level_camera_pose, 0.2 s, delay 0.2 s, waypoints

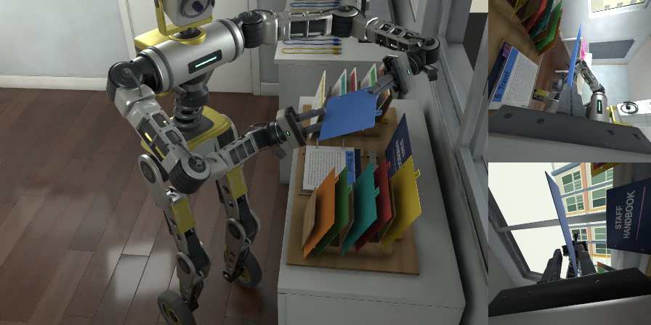R 179 808 1212, 90 -41 -13, 40 91 -10, 30. L 317 751 1240, -80 29 -53, -40 -91 10, 1. Base. Camera 1894, -3 62 78, 100 5 0
R545702553590459487540591490030 L579688560420529447460409510001 B500500500

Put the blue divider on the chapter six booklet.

R547701553590459487540591490030 L579688560420529447460409510000
